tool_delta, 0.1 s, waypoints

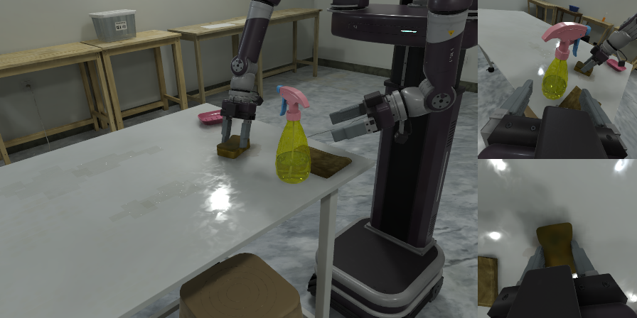R -40 477 1064, -18 94 -30, -85 0 52, 53. L 215 356 858, -92 36 16, 17 -1 99, 94. Camera 506, -2 45 89, 100 5 0

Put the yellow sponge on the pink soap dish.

R507473504500500499499 L499500500500499500500
